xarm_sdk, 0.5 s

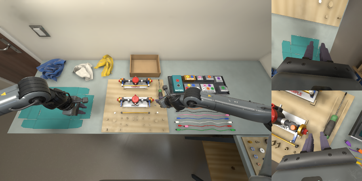R 453 -170 76, 36 26 -90, 56 -83 -1, 25. L 358 318 171, 0 -9 -100, -100 1 0, 25. Base. Head 0 66. Camera 219 0 769, 41 0 -91, 0 -100 0
right.set_servo_cartesian([452.7, -170.4, 75.8, -179.1, -26.4, 33.5])
right.set_gripper_position(225)
left.set_servo_cartesian([358.0, 317.6, 170.8, -179.8, -5.1, -90.4])
left.set_gripper_position(225)
base.move(0.0, 0.0, 0.0)
head.move(-0.1, 66.0)

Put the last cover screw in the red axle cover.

right.set_servo_cartesian([446.7, -169.7, 75.4, -179.6, -11.5, -0.2])
left.set_servo_cartesian([348.3, 331.1, 171.5, -179.8, 0.0, -90.5])
